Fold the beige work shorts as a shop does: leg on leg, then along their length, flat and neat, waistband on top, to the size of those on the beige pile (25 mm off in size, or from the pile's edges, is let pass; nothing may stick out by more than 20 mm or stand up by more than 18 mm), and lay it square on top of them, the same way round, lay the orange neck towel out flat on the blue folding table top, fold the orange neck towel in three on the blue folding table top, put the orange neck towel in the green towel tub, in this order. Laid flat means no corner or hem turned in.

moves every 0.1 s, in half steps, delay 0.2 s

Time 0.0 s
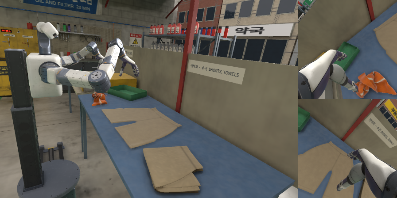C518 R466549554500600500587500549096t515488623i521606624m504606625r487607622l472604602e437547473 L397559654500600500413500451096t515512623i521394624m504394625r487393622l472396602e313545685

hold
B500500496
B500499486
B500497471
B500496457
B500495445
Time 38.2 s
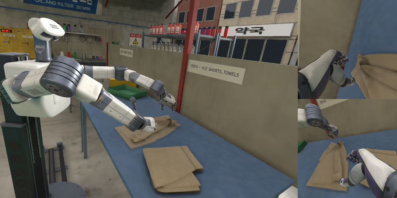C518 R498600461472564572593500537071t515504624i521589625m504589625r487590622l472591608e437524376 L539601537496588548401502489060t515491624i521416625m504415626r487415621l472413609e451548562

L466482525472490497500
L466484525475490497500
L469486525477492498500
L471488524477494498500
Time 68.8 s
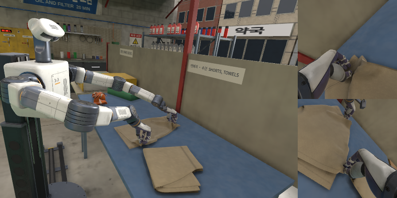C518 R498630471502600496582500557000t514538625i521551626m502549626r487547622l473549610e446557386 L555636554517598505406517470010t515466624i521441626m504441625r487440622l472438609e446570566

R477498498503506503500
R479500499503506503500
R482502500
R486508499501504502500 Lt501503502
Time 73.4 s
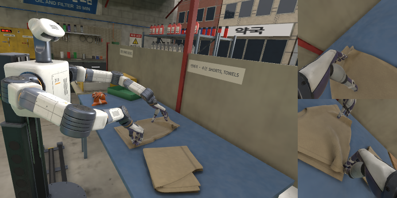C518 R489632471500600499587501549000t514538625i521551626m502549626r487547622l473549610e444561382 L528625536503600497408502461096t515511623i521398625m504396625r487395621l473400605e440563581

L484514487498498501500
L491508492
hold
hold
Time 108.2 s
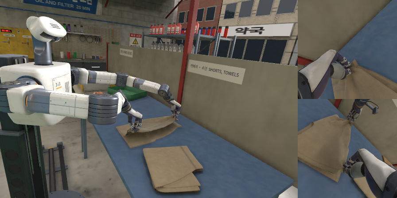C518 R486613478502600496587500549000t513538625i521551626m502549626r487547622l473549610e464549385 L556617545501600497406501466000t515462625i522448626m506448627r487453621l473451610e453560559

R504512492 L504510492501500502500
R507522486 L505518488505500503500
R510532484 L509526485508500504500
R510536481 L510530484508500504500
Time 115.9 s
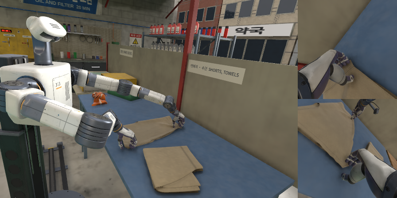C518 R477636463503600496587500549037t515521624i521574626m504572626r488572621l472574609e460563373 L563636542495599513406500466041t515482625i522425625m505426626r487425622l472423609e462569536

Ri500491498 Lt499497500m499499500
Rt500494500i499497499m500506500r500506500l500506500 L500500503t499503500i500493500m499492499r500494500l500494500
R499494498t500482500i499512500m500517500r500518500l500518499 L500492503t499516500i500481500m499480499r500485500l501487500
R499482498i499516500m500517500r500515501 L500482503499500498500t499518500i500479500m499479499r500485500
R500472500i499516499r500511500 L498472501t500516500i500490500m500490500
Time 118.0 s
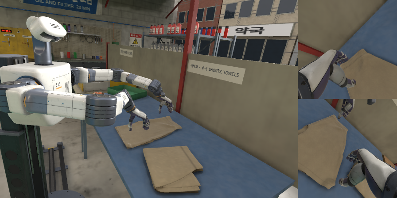C518 R491611475500600498587501549072t515503624i521590625m504590626r488591622l472592608e463549381 L538611547499600506408501462072t515497624i521409626m504410625r487409622l473408608e441555573

R545498536 L434498510497496500500
R542502533 L437502508497496500500
R542504533 L438502509497496500500
R539506532 L441504507498496501500
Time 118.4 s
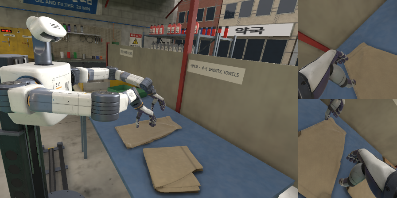C518 R502609483499600499588501548072t515503624i521590625m504590626r488591622l472592608e465548389 L522609550500600503409501459072t515497624i521409626m504410625r487409622l473408608e430554582

R539506532 L442506509498496501500
R540508530 L444510507498496501500
R537510529502502499500 L447512508497496500500
R534512529 L451512507
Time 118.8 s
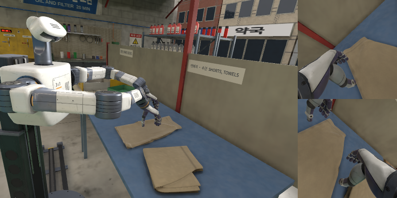C518 R510611490499600499588501548072t515503624i521590625m504590626r488591622l472592608e465550398 L510610551500600502410501457072t515497624i521409626m504410625r487409622l473408608e421554588

R533512527e498526538 L454512507498498501500
R533512525e496534537 L457514504498498501500
R529516520e495532532 L461516503498496501500
R525514518 L467514504
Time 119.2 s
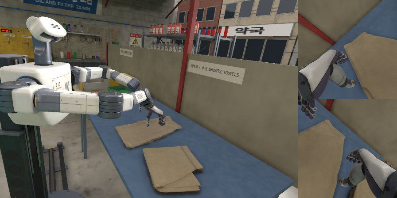C518 R516612495499600499588501547072t515503624i521590625m504590626r488591622l472592608e465553406 L502612552500600501411501455072t515497624i521409626m504410625r487409622l473408608e413554591

R520514518 L470514504500498500500
R515508511 L481508502
hold
L500500500
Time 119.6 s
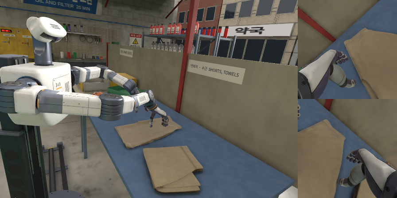C518 R521616499499600499588501547072t515503624i521590625m504590626r488591622l472592608e464558412 L494615553500600500412500453072t515497624i521409626m504410625r487409622l473408608e407554593

hold
hold
R497506500 L501506494
R497514500 L501514489
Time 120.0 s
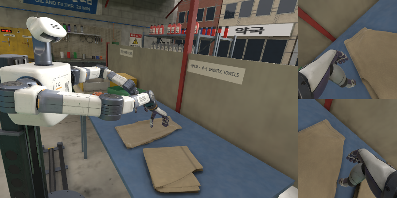C518 R522616499500600500588500547072t515503624i521590625m504590626r488591622l472592608e464558413 L493615553500600500412500453072t515497624i521409626m504410625r487409622l473408608e407554594

R496522498 L501520486
R497524497e496528495 L503524485
R497528497e496536498 L503526485
R496530498e495532497 L503530482
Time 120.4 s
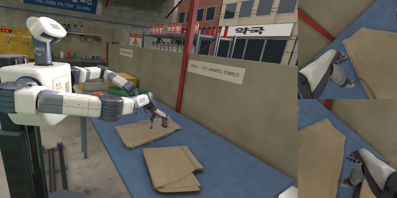C518 R521619499500600500588500547072t515503624i521590625m504590626r488591622l472592608e464559413 L494618551500600500411500453072t515497624i521409626m504410625r487409622l473408608e408555593

R496532498 L503532485
R496532498 L503532487499498498500
R499532498 L500534490
R499532498 L499534493
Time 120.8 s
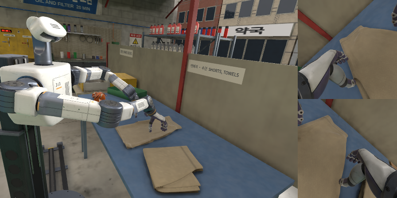C518 R520625499500600500588500547072t515503624i521590625m504590626r488591622l472592608e463565412 L494624548500600500412500453072t515497624i521409626m504410625r487409622l473408608e412557592

R499530498 L500532497
R499526498 L500528497
R500522500 L500524497
R498518501 L499520498
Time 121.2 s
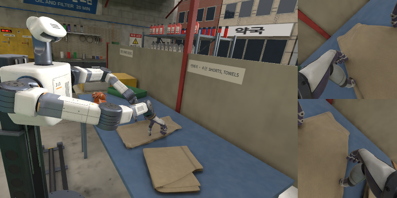C518 R520631498500600500588500547072t515503624i521590625m504590626r488591622l472592608e462568413 L494631547501600500412501453072t515497624i521409626m504410625r487409622l473408608e413559591

L500512500
R500504500
hold
hold
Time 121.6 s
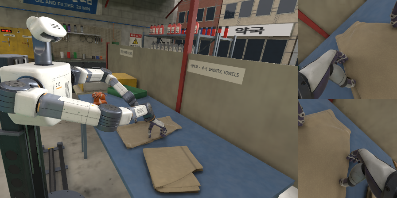C518 R520634498500600500588500547072t515503624i521590625m504590626r488591622l472592608e462570413 L494634546501600500412501453072t515497624i521409626m504410625r487409622l473408608e414560590

hold
R500502500 L500502500
R500504500 L500504500
R500508500 L500508500
R500508500 L500508500
R500508500 L500508500
R498508501 L500508500
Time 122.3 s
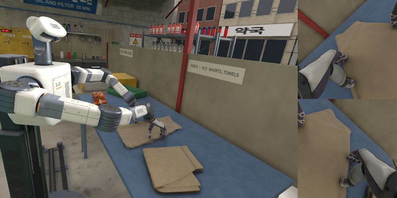C518 R520635498500600500588500547072t515503624i521590625m504590626r488591622l472592608e462571413 L494635546501600500412501453072t515497624i521409626m504410625r487409622l473408608e415561590

R498508501 L500510500
R500510500 L500510500
R500510500
R500510500i501500500
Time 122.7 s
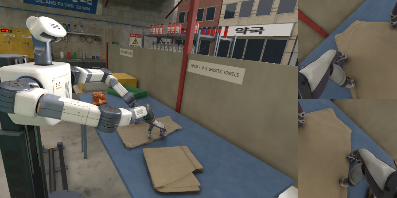C518 R520636498500600500588500547072t515503624i521590625m504590626r488591622l472592608e462572414 L494636546501600500412501453072t515497624i521409626m504410625r487409622l473408608e415561590

R500510500
L500508500
R500510500 Lm501500501
Li500501499
hold
Ri501499500m501501500
hold
Li500500501
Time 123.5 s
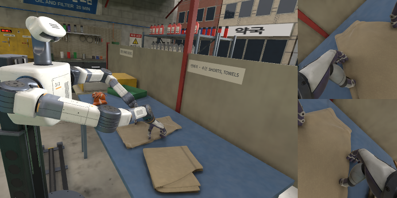C518 R520637498500600500588500547072t515503624i521591625m504591625r488591622l472592608e461572414 L494636546502600500412502452071t515497624i521410625m504410625r487409622l473408608e415561590

Lm500499501
Ri500499500
R500504503t501499500m500500499
R498498504 Lm500500501
R498496510t501499501
R496496514m499500501 Li500499500
R496500514
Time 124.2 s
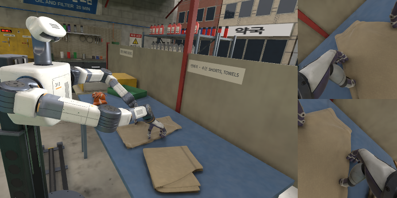C518 R520636499500600500588500547072t515503624i521590625m505591625r488591622l472592608e461572414 L494636546502600500412502453071t515497624i521410626m504410625r487409622l473408608e415561590

R498504510i500498500r500496500l500497501
Rt500507500i500495500m500497500r500493500l500494501 L500510500t501500500i500499499m500499501
R500504503t500516500i500491501m500495500
Rt501523498i499488500m501493499
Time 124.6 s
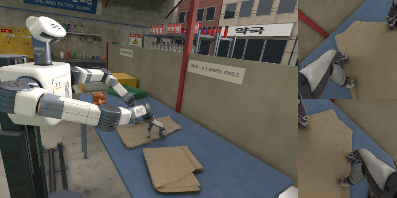C518 R519636501500600499588500547072t515502625i521589625m504590626r488589622l472590609e461571416 L494636546502600500412502453072t515497624i521410626m504410625r487409622l473408608e415561590

Rt501514499r500496500l500496500
Rt500507498i500492499m500492499r500491500l500491500 Li500500501
Ri500493499m500491500r500488500l500489500 L500510500498500504500
Rt499498500i500496500r500490500l500491500
